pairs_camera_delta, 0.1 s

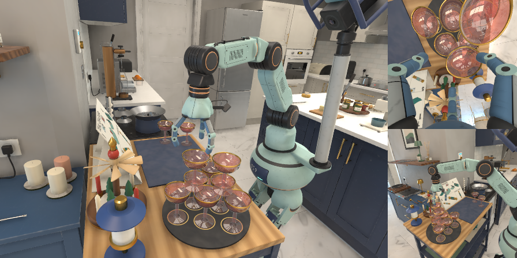R 5 42 716, -6 93 37, -35 33 -88, 103, tips 0 -60 147, 51 29 147, -51 29 147. Base. Camera 585, 6 -92 -38

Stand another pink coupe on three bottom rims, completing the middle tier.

position x=-3 y=-24 z=+49 rotation rx=+0.3 ry=-0.2 rz=-0.1 grip=+1 thumb thumb_x=+0 thumb_y=+0 thumb_z=+0 index index_x=+0 index_y=+0 index_z=+0 middle middle_x=-1 middle_y=+0 middle_z=+0
